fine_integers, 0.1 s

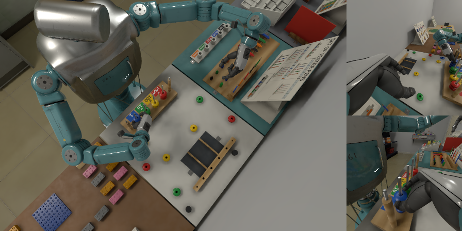R 383 -56 918, -64 -9 -76, -14 99 0, 19, tips 15 24 124, 15 70 126, 6 45 63. L 520 341 1072, -33 -47 -82, -82 58 0, 28, tips 15 -17 124, 15 -77 125, 6 -44 74. Base. Camera 709 -135 1882, -22 21 -95, 68 73 1
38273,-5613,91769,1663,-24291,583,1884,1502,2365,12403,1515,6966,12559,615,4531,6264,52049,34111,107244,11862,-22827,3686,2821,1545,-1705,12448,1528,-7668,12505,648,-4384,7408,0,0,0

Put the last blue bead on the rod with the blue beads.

38276,-5612,91067,1651,-24318,587,329,1618,3409,12208,1638,5906,12344,617,4541,6266,52051,34111,107244,11861,-22827,3687,2806,1580,-1770,12448,1530,-7639,12505,619,-4381,7343,-5,4,0
